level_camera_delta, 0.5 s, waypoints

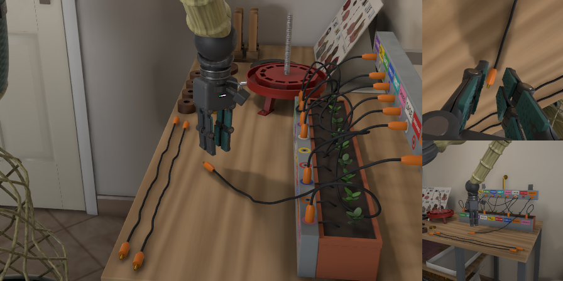R 7 565 1126, -1 100 -1, -85 -1 -53, 24. Base. Camera 642, 0 45 89, 100 0 0

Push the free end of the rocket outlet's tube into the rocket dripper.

R499561496500502499501
